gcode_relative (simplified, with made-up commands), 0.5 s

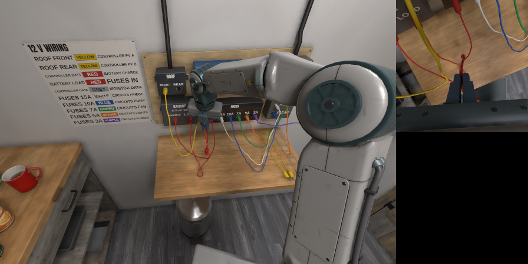R 515 274 1119, 19 0 -98, 1 -100 0, 3. Base. Head 15 43. Camera 4 171 1577, 71 18 -68, 25 -97 0

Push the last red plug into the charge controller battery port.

G91 G1 X-10.9 Y-11.6 Z62.9 A0.0 B0.0 C0.0 S0.0
